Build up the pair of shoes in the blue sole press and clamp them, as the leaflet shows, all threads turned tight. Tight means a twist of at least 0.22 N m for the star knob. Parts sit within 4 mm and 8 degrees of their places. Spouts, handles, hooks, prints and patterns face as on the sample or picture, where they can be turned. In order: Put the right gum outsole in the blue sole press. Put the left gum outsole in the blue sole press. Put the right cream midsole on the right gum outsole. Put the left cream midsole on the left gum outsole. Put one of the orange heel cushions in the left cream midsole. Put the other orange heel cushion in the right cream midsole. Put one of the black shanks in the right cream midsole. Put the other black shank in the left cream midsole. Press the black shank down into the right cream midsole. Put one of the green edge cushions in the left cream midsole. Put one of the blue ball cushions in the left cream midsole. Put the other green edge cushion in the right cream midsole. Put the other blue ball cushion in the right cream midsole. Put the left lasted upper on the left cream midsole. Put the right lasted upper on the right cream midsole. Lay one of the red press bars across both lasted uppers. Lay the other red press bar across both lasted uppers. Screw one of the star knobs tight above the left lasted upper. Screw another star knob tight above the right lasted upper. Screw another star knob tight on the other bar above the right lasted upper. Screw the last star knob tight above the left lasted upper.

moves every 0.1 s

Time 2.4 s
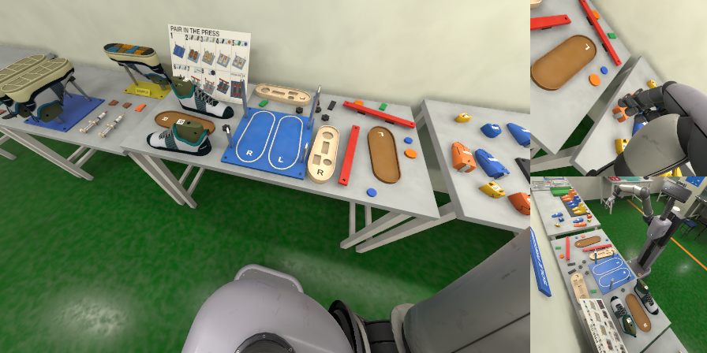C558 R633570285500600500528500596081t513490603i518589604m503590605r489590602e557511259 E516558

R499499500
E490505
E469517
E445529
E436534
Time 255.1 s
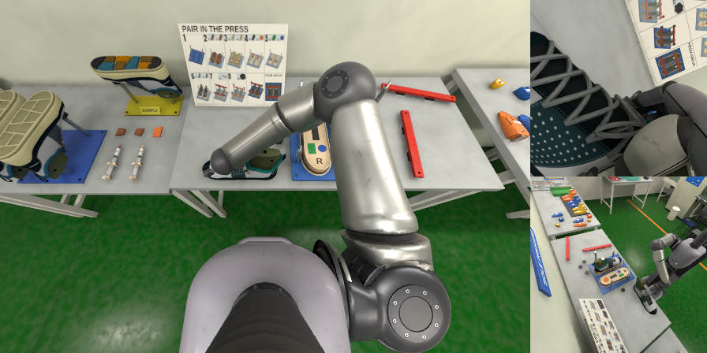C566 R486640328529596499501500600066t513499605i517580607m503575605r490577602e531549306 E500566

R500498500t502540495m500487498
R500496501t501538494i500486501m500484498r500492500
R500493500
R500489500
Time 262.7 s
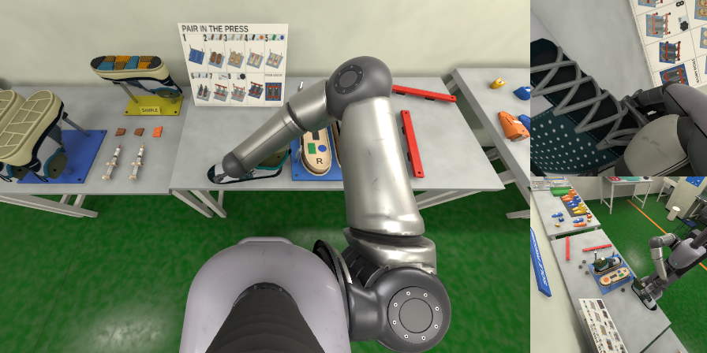C566 R489641327529596504486500599068t513499605i517583606m503576605r489577602e536547306 E500566

Rt501528499i500487502m500491499r500496500
Ri500490501m501488499r500494500
Rt501526498i500492501m501487499
R500499501
R500497501m500488499
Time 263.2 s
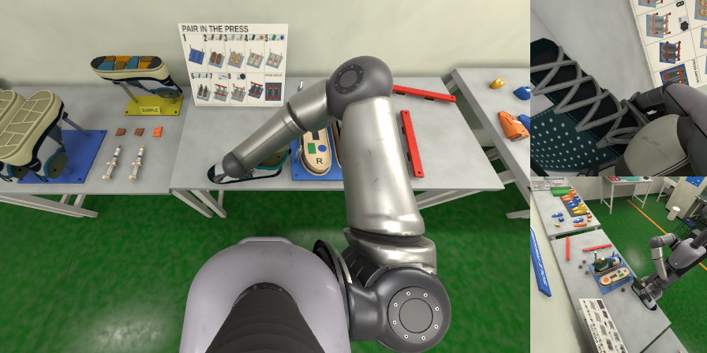C566 R489641327529596504486500599062t513501605i518576608m503576605r489577602e536547306 E500566

R500493501
R500489500
R500485499
R500483499i500492500m500488498r501494500
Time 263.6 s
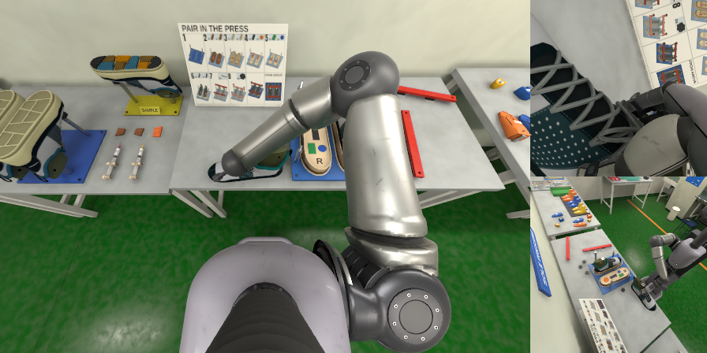C566 R489637327529596504486500599054t515507605i517575608m503574605r489575602e537545305 E500566

R500485499t498523497m500487498r501493500
Rt497521496i500489498m500486497r500496500
Rt498520495i500487497m500484497r500496500
R500499500t499519495i500486497m500484497r500496500
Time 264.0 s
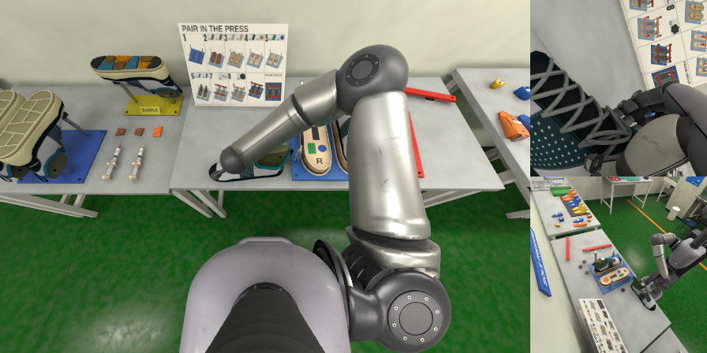C566 R489635327529596505486500599043t514514605i517570606m503569605r490569602e538543304 E500566

Rt499521495m500483497
Rt499520495i500489498m500486497r500497499
Rt500509499i500496500m500494499r500499500
Rt501500500i500501500m500501499r500502500
Rt500498500i500503500m500503499r500504500
Rt500497500i500504500m500504500r500505500
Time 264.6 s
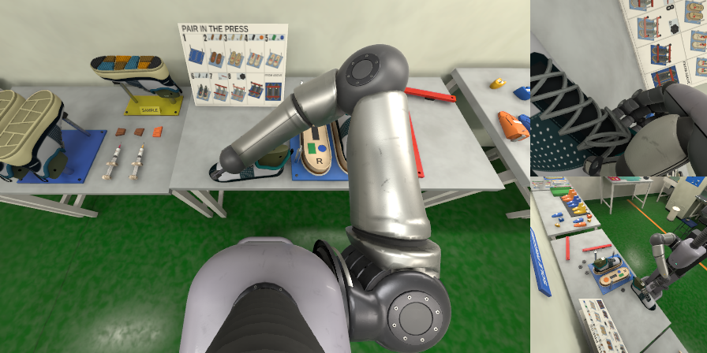C566 R489634327529596504486500599045t514512605i517570606m503569605r490568602e537543304 E500566

R500500499t500496500i500504500m500504500r500505500
Rt500489500i500510500m500509500r500509500
Rt500482499i500514499m500516500r500513500
Rt499482498m500516500r500514500
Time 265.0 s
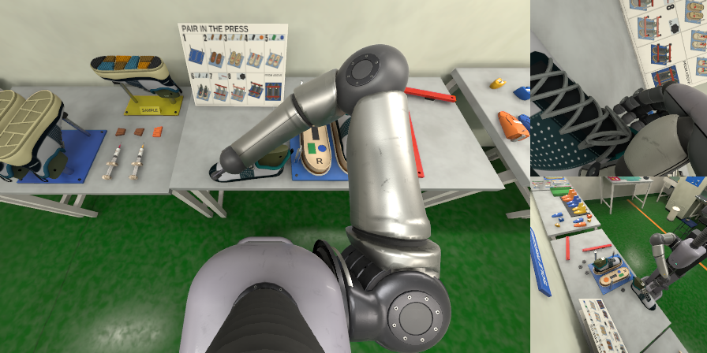C566 R489634327529596504486500599066t513502605i517581606m503579605r490579602e537543304 E500566

Ri500508499
Ri500504499r500506500
Rt500498500
hold
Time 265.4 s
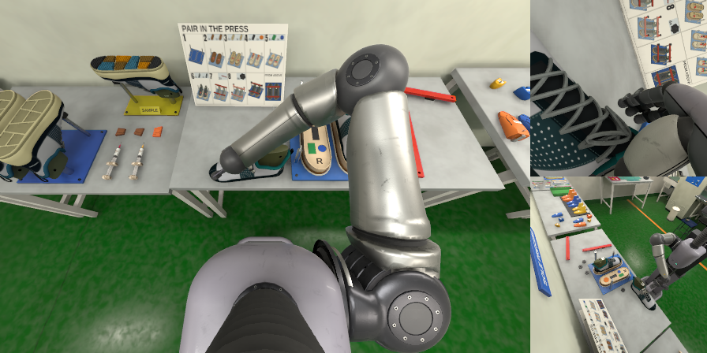C566 R489634327529596504486500599081t513489603i518589604m503590605r490590602e537543304 E500566

hold
hold
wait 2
R499500500498495500500
R499500500495487499500e512498500
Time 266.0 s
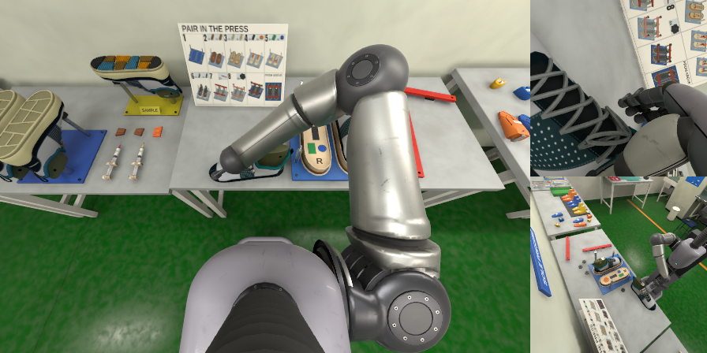C566 R489635327529596504485500599081t513490603i518589604m503590605r490590602e538543304 E500566

R500500500493481499500
R500500500492478499500
R500500500492477499500
R499500499491477499500
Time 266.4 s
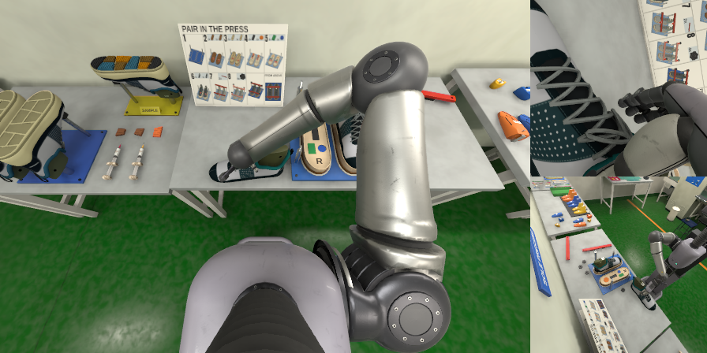C566 R489635327529596503462509592081t513490603i518589604m503590605r490590602e543541304 E500566

R499501499491478499500
R499501500492478499500
R499500500492478499500e513499498
R499500500492477499500
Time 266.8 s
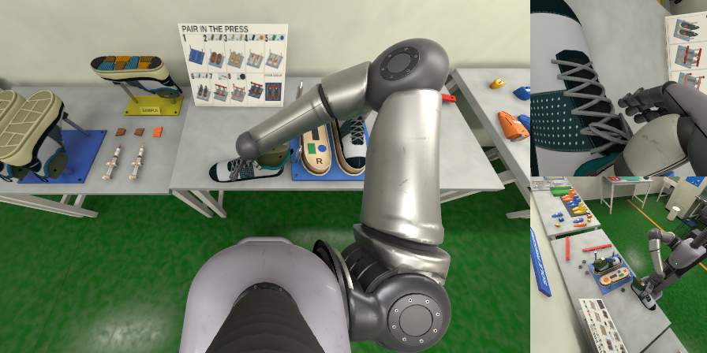C566 R489635327530595501439518577081t513490603i518589604m503590605r490590602e548540303 E500566

R499500500491478499500
R499501500492477499500
R499500500492478499500
R499500500492477499500
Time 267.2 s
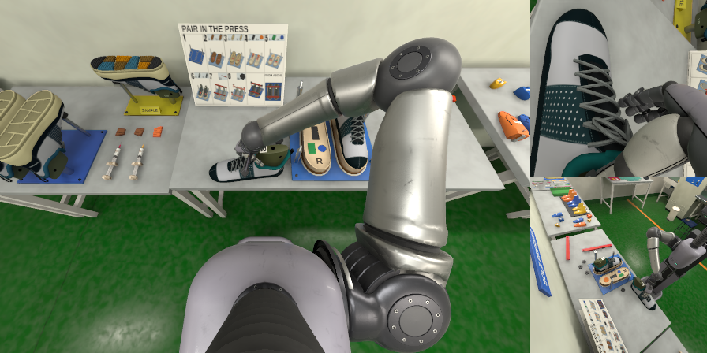C566 R489636327531595500422526556081t513490603i517589604m503590605r490590602e550540302 E500566

R499500500491477499500e509510503
R499501499491477499500
R499502498491477498500
R500502499492477498500i503497501
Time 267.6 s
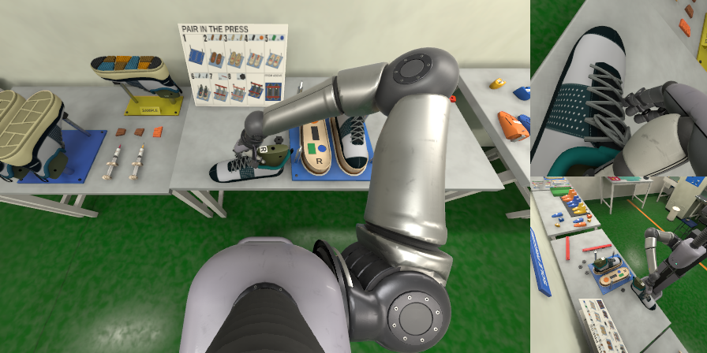C566 R488636328532595498410531532081t516489603i515592603m503590605r490590602e553544303 E500566

R500502499492476498500t496501500i503495502
R500503499491476498500t493502500
R501504499491475498500t490503501i504493503
R501504500490475497500t488503501i504493503m501498501e501528506
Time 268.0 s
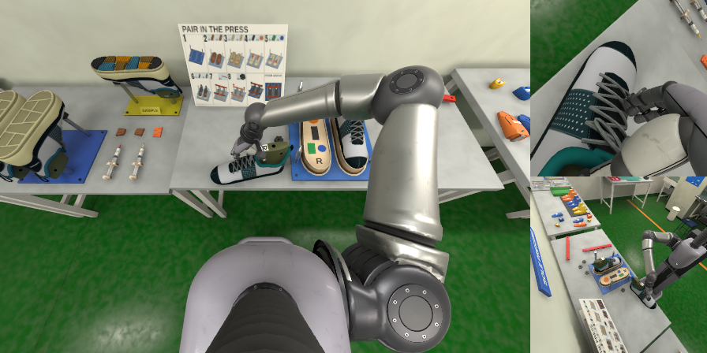C566 R488636328533595498406533505081t521487602i514592603m501591605r490590602e556551305 E500566

R501505499490475497500t487504501i505492503m503498501
R500506499490474496500t485506501
R500507499490474496500t484506501i505492503m504497501
R501507500491474495500t483508501i504495501
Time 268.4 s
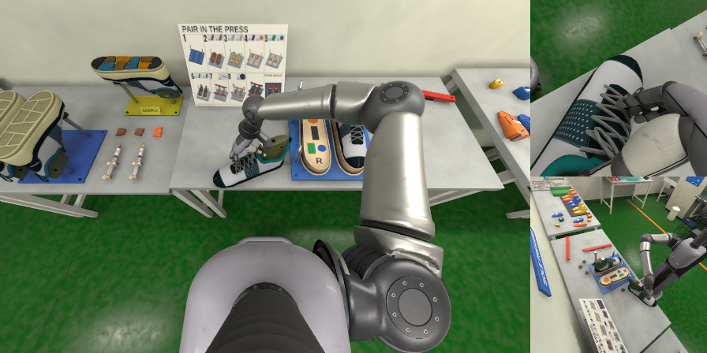C566 R488635328533594498408532477081t520486602i519586605m500594604r490590602e555558307 E500566

R501507501491474496500t481509501i502499500m505493502
R501507502491474496500t480509501i499504499m505491503
R500507502491474496500t480509501i497506499m504490503
R499506503491475496500t481511501m501493502
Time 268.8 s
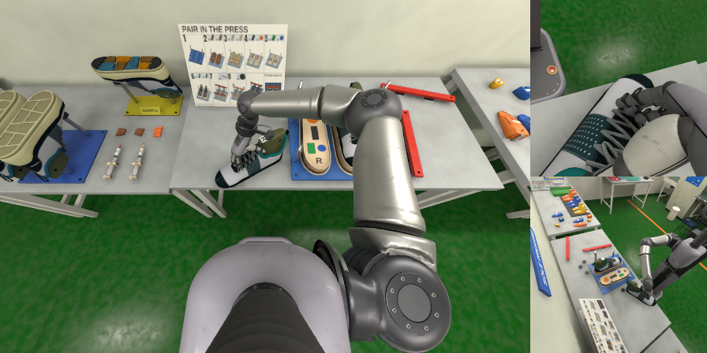C566 R488636328536593499419531450081t516485602i519588605m506588606r489592602e549563309 E500566

R498506503491475497500t482512501m499500500
R498506503491475498500t482514502m498503499
R498506503490475499500t481515502m498504499
R497506503490475499500t479516501
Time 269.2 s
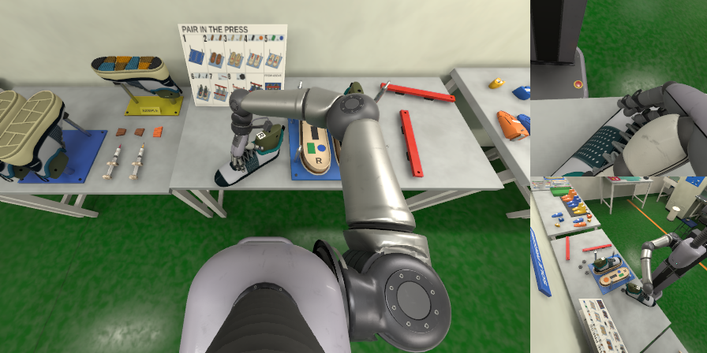C566 R488636328539592500437527428081t518485602i518588605m504588606r490590602e541566310 E500566

R497507503490475499500t477516501e473518499
R497508502490475499500t476517501e474518498
R497509502489475499500t476518501e472518497
R497510502489474499500t474519501e472516495
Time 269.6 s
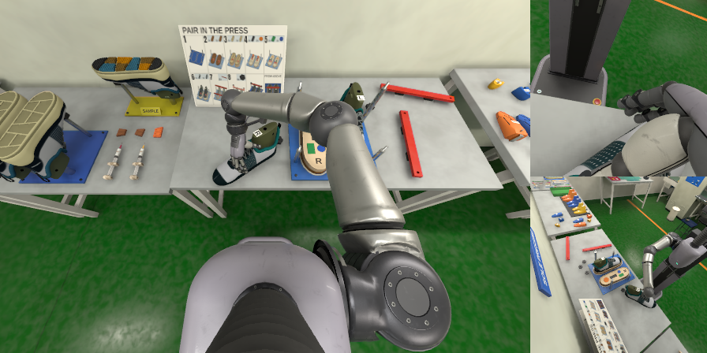C566 R488637329541591503458521412081t519484601i518588605m504589606r490590602e533570310 E500566

R497510502488474500500t472521501e471517495
R498510501488474500500t472523501
R498511501487475500500t469524501
R497513501486474499500t468525501
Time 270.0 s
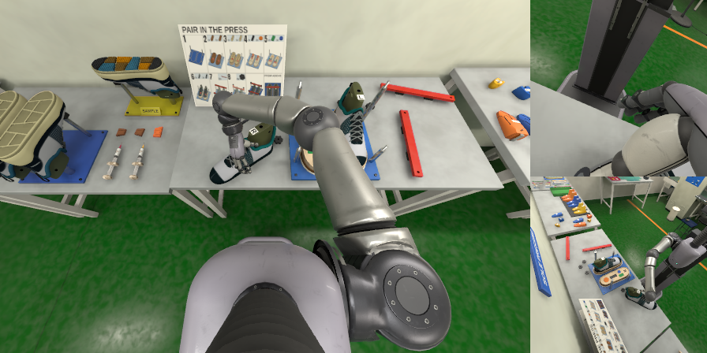C566 R488637329542591506487513402081t525485601i518588605m504589606r490590602e523573309 E500566

R497515501487476499500t467525501
R497517501487478500500t467524502
R500521501489484501500t461524501
R502526500490489501500
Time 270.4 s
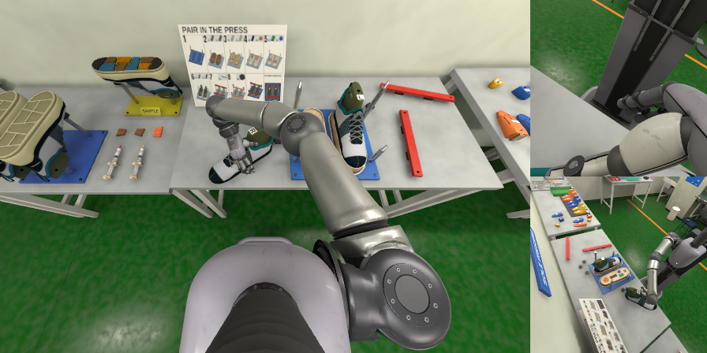C566 R489638330543590509505507400081t536489601i518588605m504589606r490590602e519574308 E500566

R503528500
R502527499
R500522499t455518503
R498518499t449517503
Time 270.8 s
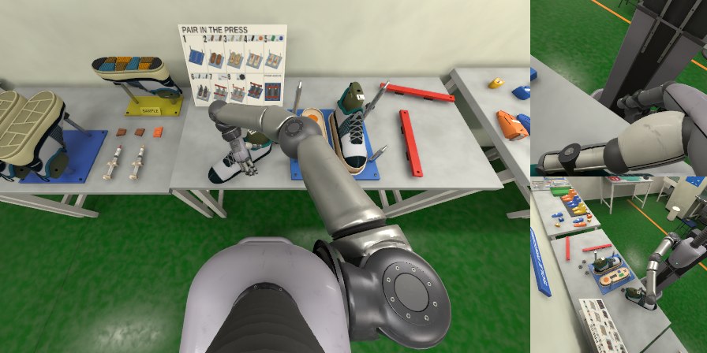C566 R491642330543590509507506400081t545492599i518588605m504589606r490590602e519576307 E500566

hold
Rt446516503
Rt445515503
Rt445514503
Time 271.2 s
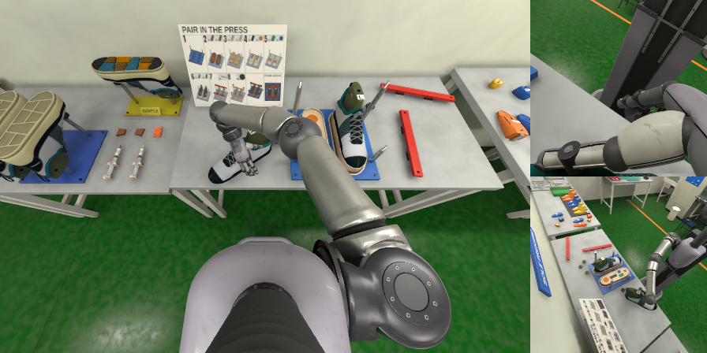C566 R491642330543590509507506400081t546493599i518588605m504589606r490590602e519577307 E500566

R497510498t445513503
R498507499t445512502
R502495501t483499497
R504488500t497490497
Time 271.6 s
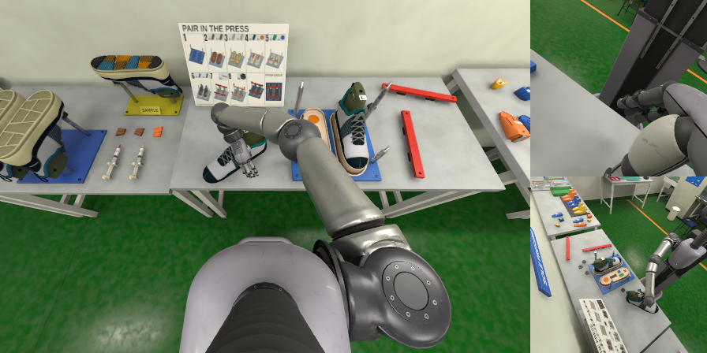C566 R492644328541591505510501400071t496505604i518588605m504589606r490590602e520578305 E500566

R503486499t501486498
R500486500t504486498
R497485500t506487498
R496482500t507489498
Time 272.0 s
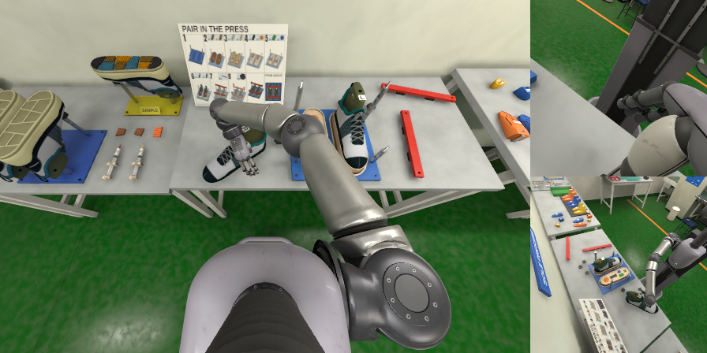C566 R492639328541591504510500401081t502494603i518588605m504589606r490590602e521575306 E500566

R495476500t507490497
R494469500t510491498
R492462499t509492498
R490456498t504500501
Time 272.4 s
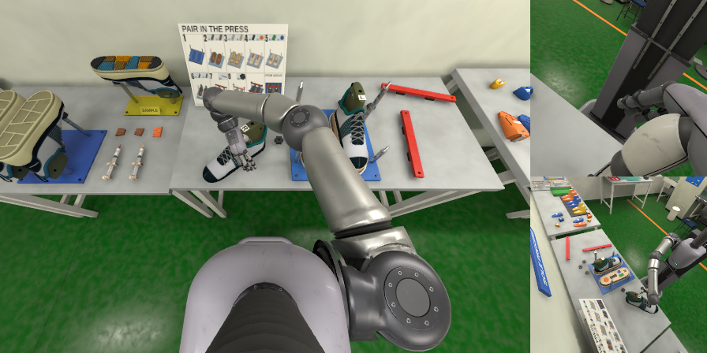C566 R489628328541591504511500401081t513484601i518588605m504589606r490590602e521570306 E500566

R489452497t501504502e494471498
R489450497t500505502e492467495
R490455498e489466492
R492462498e487469491
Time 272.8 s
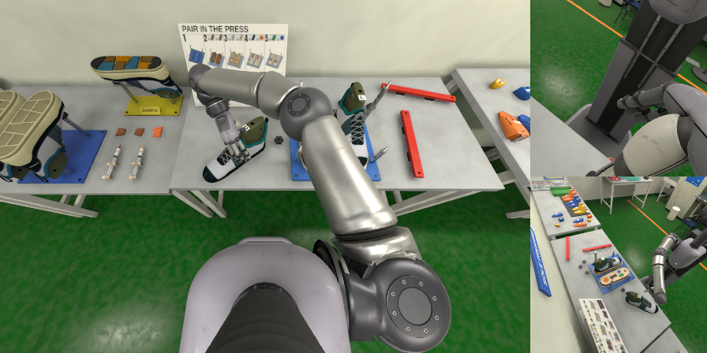C566 R486612328541591504511500401081t513489603i518588605m504589606r490590602e519559305 E500566

R495475499e489478492
R497487499
hold
hold
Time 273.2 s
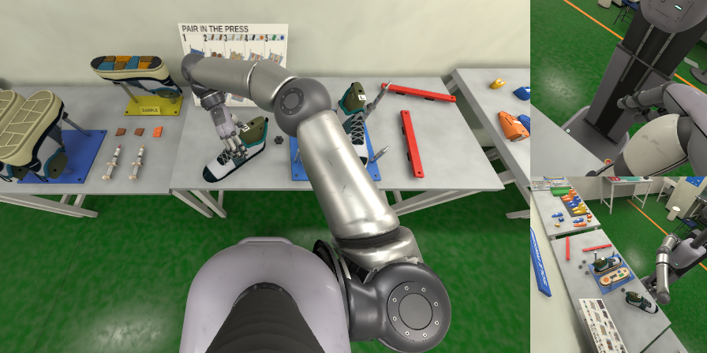C566 R485608328541591504510500401081t513489603i518588605m504589606r490590602e516553303 E500566

hold
hold
R501492501500508503500
R501484503500516506500
R503479507500525509500
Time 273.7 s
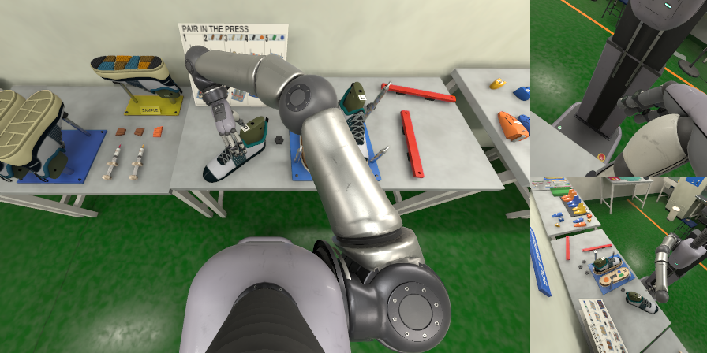C566 R485605328538593500500500400081t513489603i518588605m504589606r490590602e518552303 E500566

R503480509501530510500
R503483510502532510500
R502485510503533510500
R502487509503532510500
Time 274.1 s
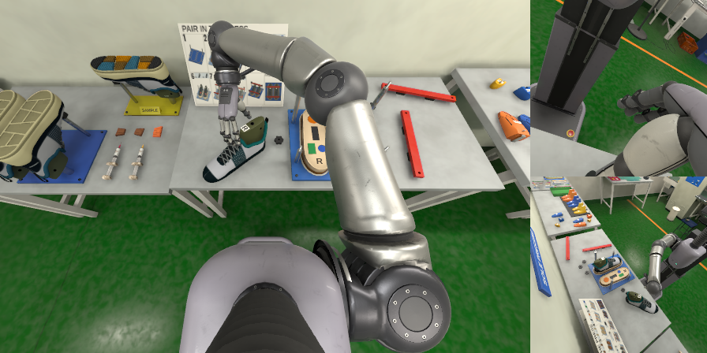C566 R485599332525596491463501407081t513489603i518588605m504589606r490590602e528549305 E500566

R502488509504533510500
R502490509505532510500
R502491509507533509500
R501492508508532508500
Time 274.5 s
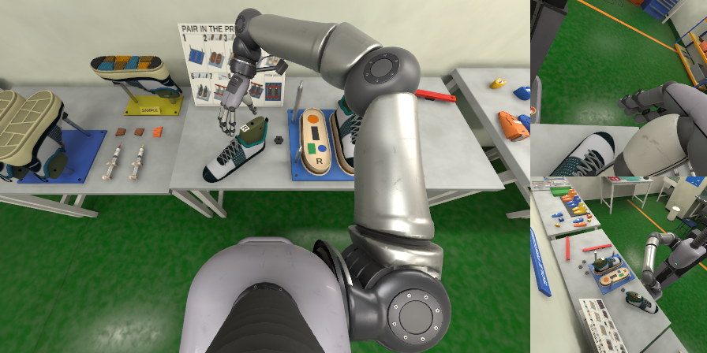C566 R486596335510599490430500428081t513489603i518588605m504589606r490590602e542544304 E500566

R500492507508533507500
R499493507509532507500
R499494507509533506500
R498494507510533505500
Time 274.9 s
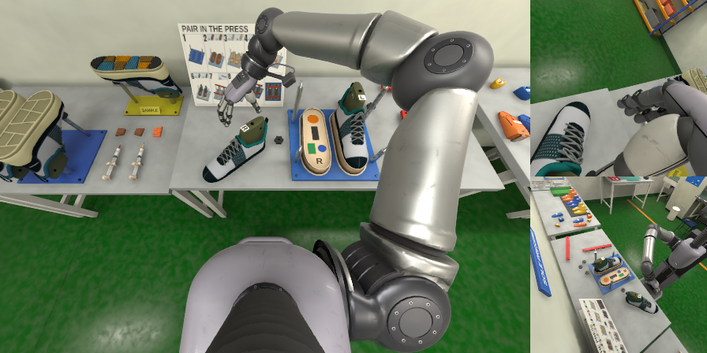C566 R485594338500600499408500460081t513489603i518588605m504589606r490590602e555537300 E500566

R498494506510533504500
R497495505511532503500
R496496505511532502500
R494497505511532500500
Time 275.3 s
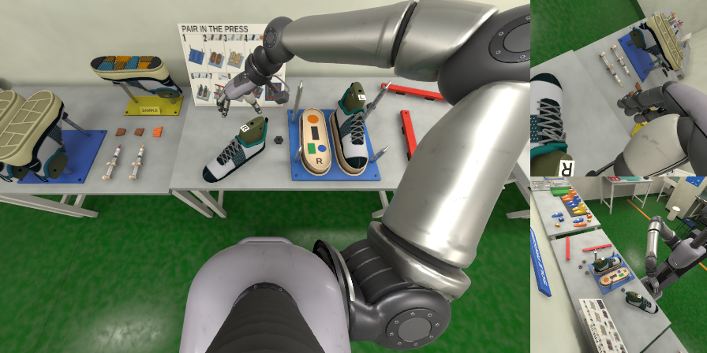C566 R484593341499599512400500498081t513489603i518588605m504589606r490590602e560528293 E500566

R493497505511532499500
R492498504511533498500
R492498504511533497500
R491499503511533496500
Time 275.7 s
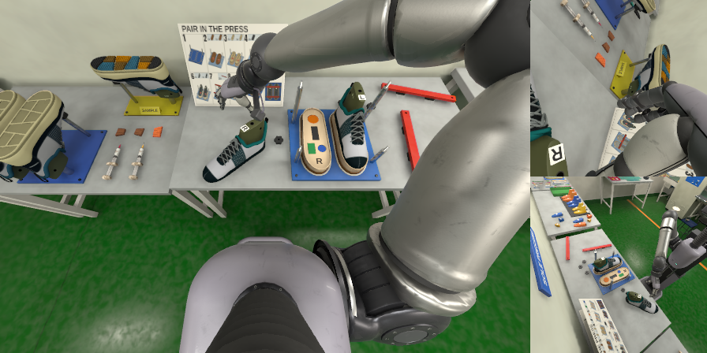C566 R483592343509597522407500536081t513489603i518588605m504589606r490590602e549514282 E500566

R490500504510532495500
R489501503510532495500
R491502503508526496500
R494501501505516497500
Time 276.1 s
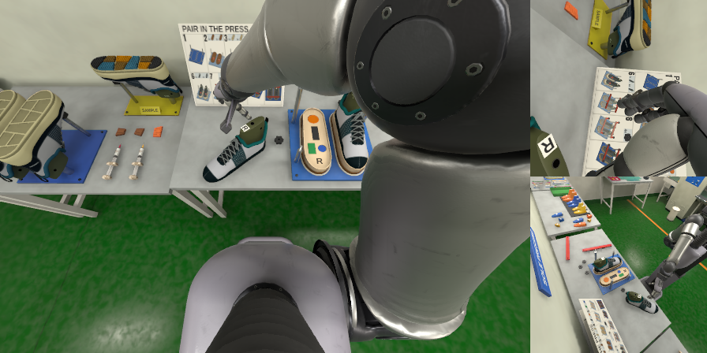C566 R480593344523594527425500566081t513489603i518588605m504589606r490590602e520507267 E500566

hold
R500500500
hold
hold
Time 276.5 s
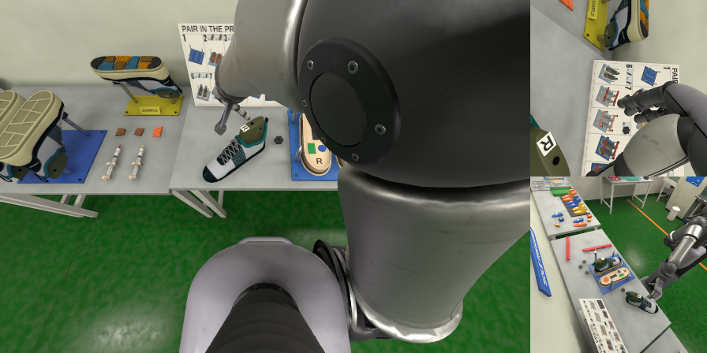C566 R480593344525593527427500568081t513489603i518588605m504589606r490590602e515508264 E500566

hold
hold
hold
R500500500e505499504
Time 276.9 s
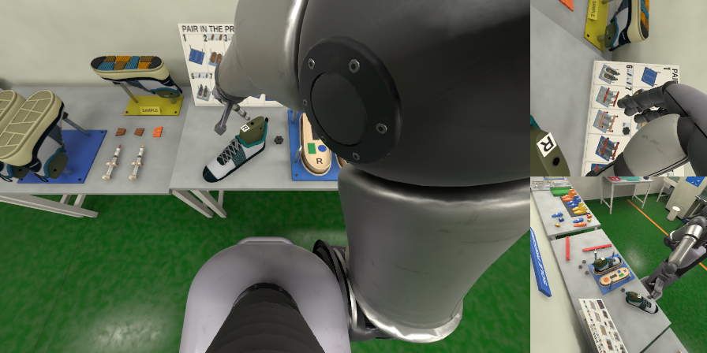C566 R480593344525593527426500568081t513489603i518588605m504589606r490590602e515508265 E500566

Re508499506
Re511499507
Re511499507
Re513499508
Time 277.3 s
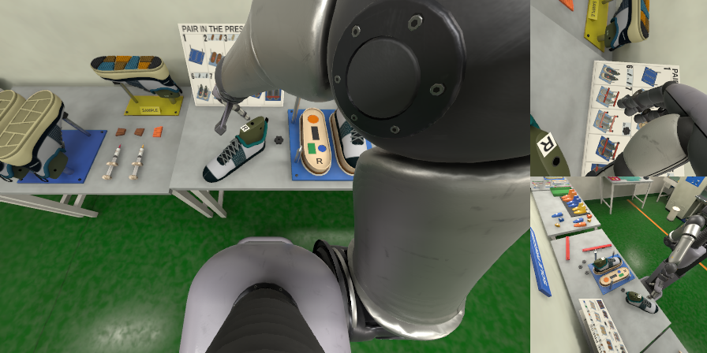C566 R480593344525593527426500568081t513489603i518588605m504589606r490590602e518507267 E500566

Re515499510
Re518500512
Re522501514
Re527503518
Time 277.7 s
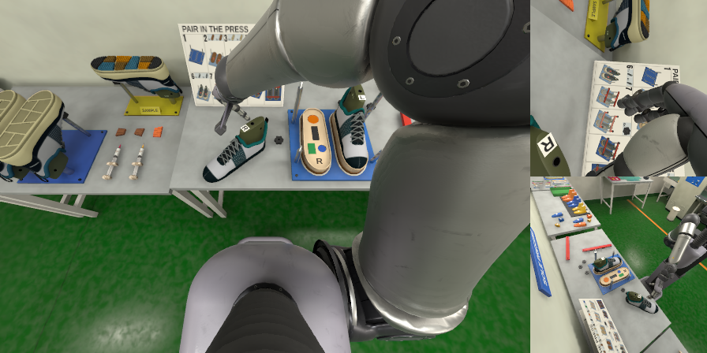C566 R480593344525593527426500568081t513489603i518588605m504589606r490590602e524507270 E500566

Re533507523
Re540512529
R500500500e544518533
Re545525536
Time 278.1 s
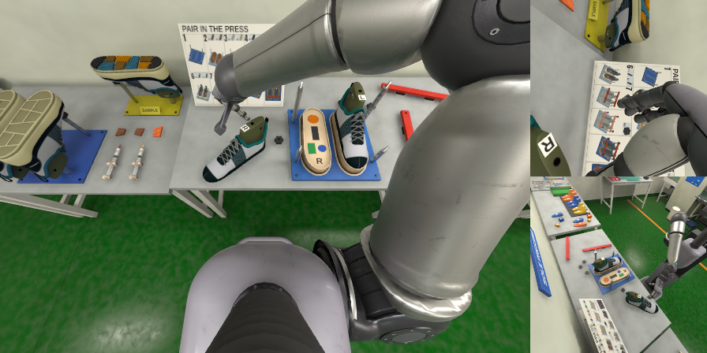C566 R480593344525593527426500568081t513489603i518588605m504589606r490590602e536511279 E500566

Re544531536
R495503497501502500500e529531531
R484512491501505499500e500521522
R472526484502507498500e470513514
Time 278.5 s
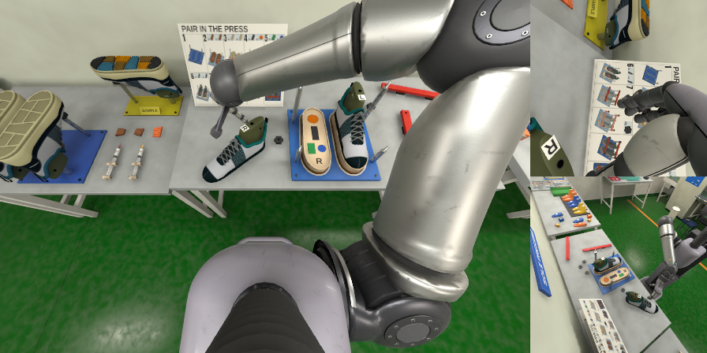C566 R477595343526593526429500570081t513489603i518588605m504589606r490590602e546520289 E500566

R463540480502509498500e450512511
R466550482502509498500e447518511
R477554488502507498500e455523512
R489546494
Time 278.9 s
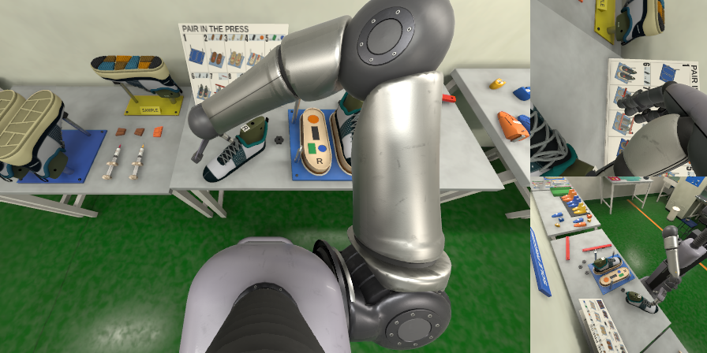C566 R468612338531591526436500577081t513489603i518588605m504589606r490590602e531526294 E500566

R496528498501502500500
hold
R500502499
hold
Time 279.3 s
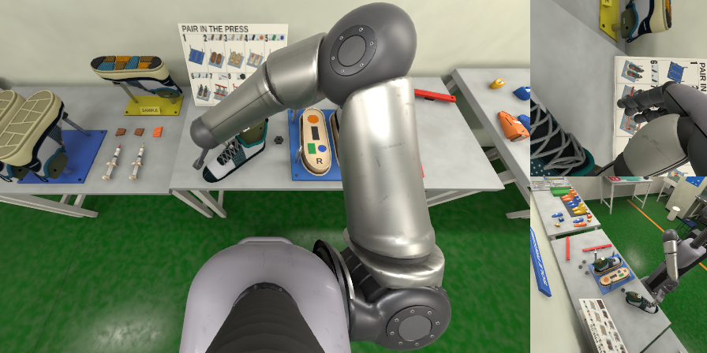C566 R467617338531591526437499578081t513489603i518588605m504589606r490590602e526529296 E500566

hold
R505514504
R511529508
R516544512
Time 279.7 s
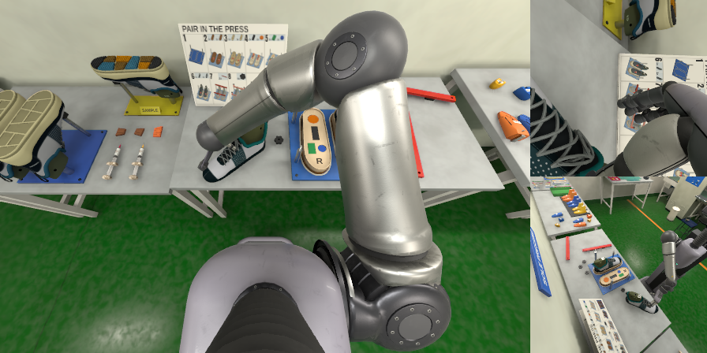C566 R469622339531591526437499577081t513489603i518588605m504589606r490590602e526531297 E500566

R517548514500500499500
R515544512
R513537510
R510528507500500500500
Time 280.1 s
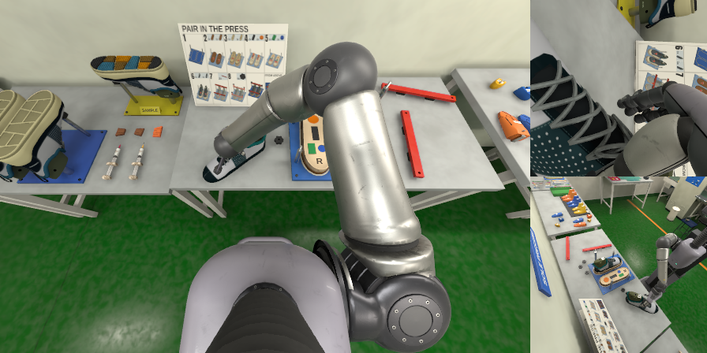C566 R474637343532591526437500577081t513489603i518588605m504589606r490590602e526540302 E500566

R508521505
R505515504
R503510503
R502506501
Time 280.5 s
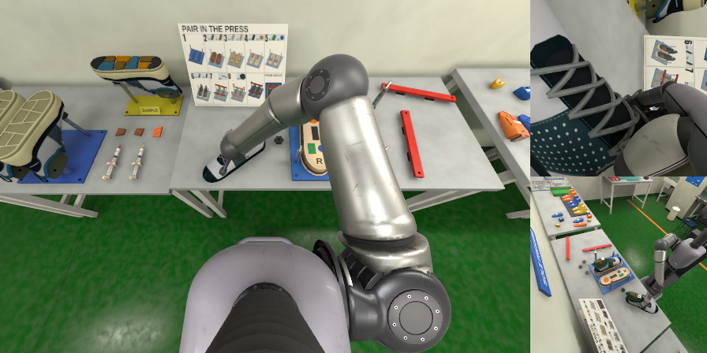C566 R476642345532591526437500577081t513489603i518588605m504589606r490590602e526545304 E500566

hold
R500500499
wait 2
R500501500
R501504501
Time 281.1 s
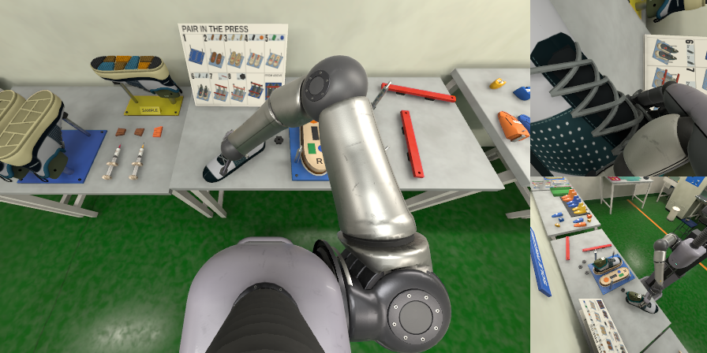C566 R476643345532591526437500577081t513489603i518588605m504589606r490590602e526546304 E500566

R502506502500500501500
R502505502
hold
hold
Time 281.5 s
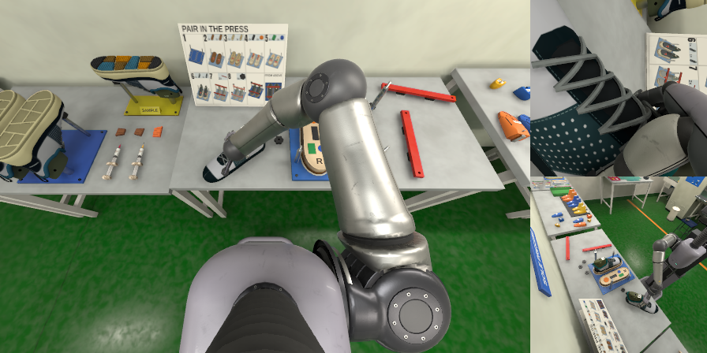C566 R477645346531592526437500577081t513489603i518588605m504589606r490590602e527547304 E500566

hold
Rt500504502i500496501m500496500r500496500
Ri500495501m500495500r500495500
Rt500505501i500496500
Ri500504499m500496500r500496500
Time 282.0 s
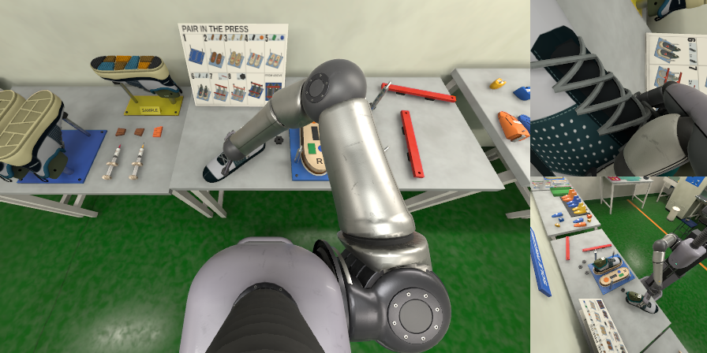C566 R477645346531592526437500578077t513494604i517583606m504584606r490584602e527547304 E500566

Rt500499500m500496500r500496500
Rm500496500r500496500
Rm500496500r500496500
Rt500508502i500498501m500499500r500498500
Rt500524503i500489503m500495500
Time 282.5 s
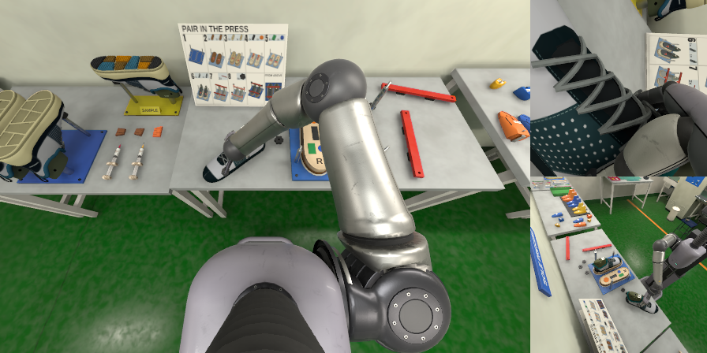C566 R477645346531592526437500577078t513493604i518586605m504581605r490580602e527547304 E500566

Rt501539500i499480503m500490500
Rt502541497i499479502m500487499r500493500
R499499500m500487499
R500497499i500482502r500493500
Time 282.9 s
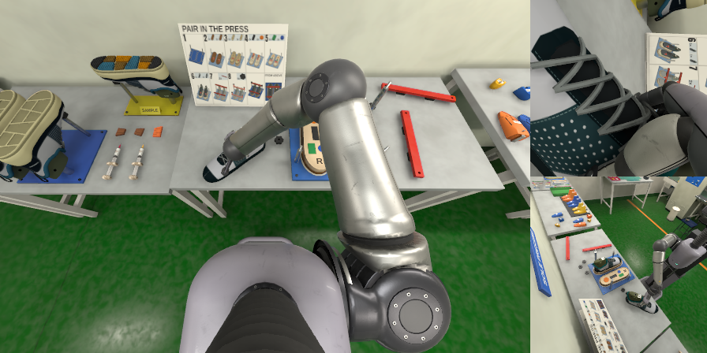C566 R477645346531592525437500578071t513496605i517581607m504579605r490579602e527547304 E500566

R500494499t501541497r500495500
R500490499r500497500
R500486499e505491498
R499483499e505490498
